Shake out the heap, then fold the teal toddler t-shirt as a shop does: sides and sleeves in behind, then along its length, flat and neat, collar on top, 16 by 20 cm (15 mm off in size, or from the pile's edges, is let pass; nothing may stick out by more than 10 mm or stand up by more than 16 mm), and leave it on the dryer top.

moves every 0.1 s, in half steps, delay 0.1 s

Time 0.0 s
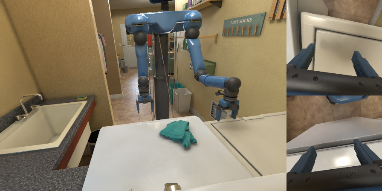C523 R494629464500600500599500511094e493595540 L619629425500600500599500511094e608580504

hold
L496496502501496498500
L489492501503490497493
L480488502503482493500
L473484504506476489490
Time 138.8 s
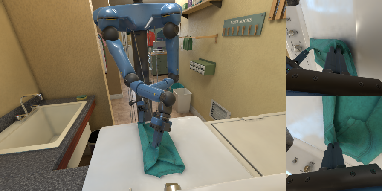C523 R504622369466583455579551534003e476566459 L487629428492558419523580555003e557585522

R513506503500494510500 L507506501509476520500
R514506501501494508500 L507506501508476519500
R512506502501496506500 L504506501506480515500
R509502502499498504500 L503504500504486511500
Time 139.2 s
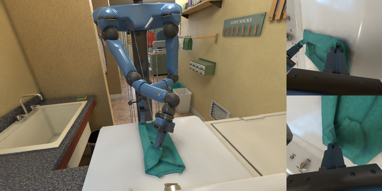C523 R507623370462580454574556537003e480564458 L489630428497562422500578562003e555586520

hold
R500500500 L500500500502498501500
hold
hold
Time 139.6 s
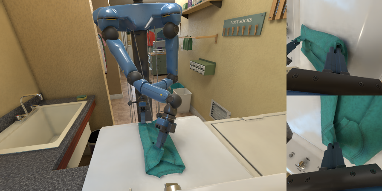C523 R509624370461579453572558538003e481563458 L489631428499564423493577564003e554586520

hold
R504500501500498503500 L502498501
R507502503503496505500 L503500503
R512504504502494507500 L506500502
R515504504502492507500 L506500502
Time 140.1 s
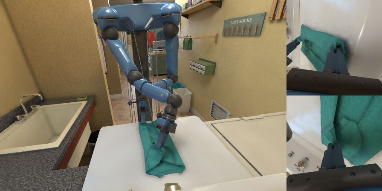C523 R509624370460579454571559539003e482562457 L490631428499564423493576564003e554586520

R515506504502492507500 L506500502
R513506503502494507500 L506500502
R512504502502496504500 L504500501
R509502502502496504500
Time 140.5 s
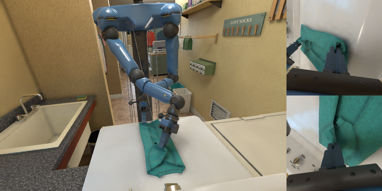C523 R512626371459578453565562544003e485559456 L491631429499564423493576564003e555586521

L502502501
hold
R500498500
hold
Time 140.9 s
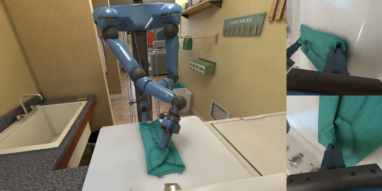C523 R513626371458577453564562545003e486558456 L491631429499564423493576564003e556585521

hold
R503502500
R507506501502498501500 L502500501
R507506503 L504500501
R506506502500498500517 L504500501500500500514
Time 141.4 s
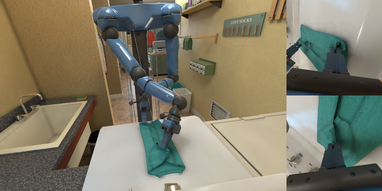C523 R514627371458577453563562546003e487556455 L491631429499564423493576564003e556585521

hold
R502500501500500500500
hold
hold
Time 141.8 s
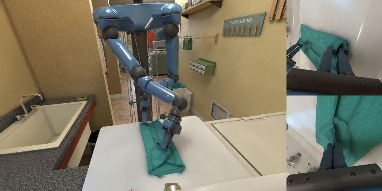C523 R515627372458577453563562546014e488556455 L492631429499564423493576564017e556585521

hold
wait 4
L500500503
R506500505 L501500508500504500500
R515498510 L502498517500508500500
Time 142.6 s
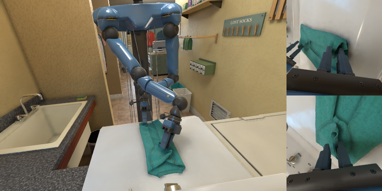C523 R515628372458577453563562546020e488556455 L492631429499564423493576564017e556585521

R520498513 L502496522500512500500
R523496516 L504496524500514500500
R525492517 L507490526499514502500
R525484517500500500504 L514484527500512500506
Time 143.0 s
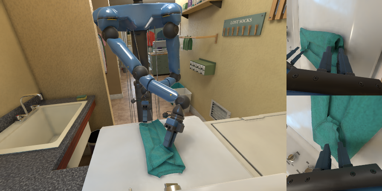C523 R520627375458577453563562546020e491554455 L493630434492564424499576564017e561585525

R520470513 L525476523500510500500
R514460511500500500508 L537468517500506500511
R506456505 L546466513
R502458501 L542470508
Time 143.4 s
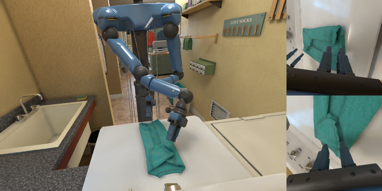C523 R524620377458577452563562546028e491556458 L499625439487564424503576564023e569582531

R500474500 L526484503
hold
hold
R498500499
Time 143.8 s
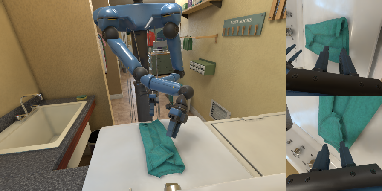C523 R524615377458577452563562546028e491557459 L504622439487564424503576564028e572581536

hold
hold
hold
R487496494499506494500 L500496497506500499497
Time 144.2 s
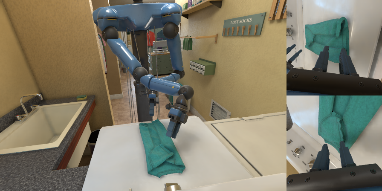C523 R524615377458577452563562546028e491557459 L504622439487564424503576564028e572581536

R472492487502512488500 L498494490511498499500
R455488479501518483500 L494494485520498498500
R444488473501522480500 L493494484525498497489
R440488472501524480500 L492494481525498497500
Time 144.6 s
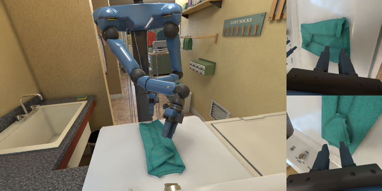C523 R515613373462582458575554538028e484561458 L503621437489574434503567574014e565583533

R442488474501526480500 L491494480525498497495
R442492474501526480500 L491498483527496496500
R442494474500524477500 L491500483527496496500
R439498474500524477500 L488500480525498497500
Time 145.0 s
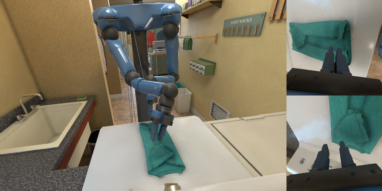C523 R503612368467587464587543524028e478562455 L501620433492585447503553585009e557585526

R438500476501524480500 L485502478525498497500
R436500474501524480500 L482504478525496497500
R435502476502524478500 L479506475525496497503
R435504476502524478500 L479508475525498497503
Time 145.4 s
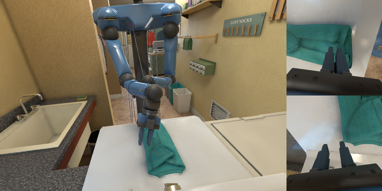C523 R490612363476592470596527507028e469564452 L498621428495593464502536593009e547586514

R438504476499526479500 L479508475525498497491
R439502474499526479500 L481510479525496497500
R440502472501524480500 L483514483525496497500
R446506472501522480500 L483532489525498497500
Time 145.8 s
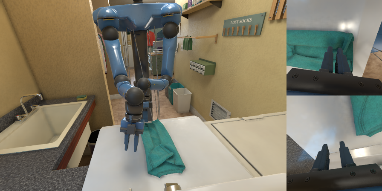C523 R475612357486595474599511488028e461565449 L493623423498599483501517599011e538584500

R453510472499520482500 L487548494522498498500
R468512482500514487500 L493546499514498498500
R485508493 L499534502
R496504502 L500518503
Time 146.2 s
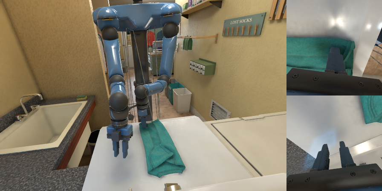C523 R467615352494597475597499476028e454563446 L491632422500600497499503600000e533581491

hold
hold
hold
L500500500
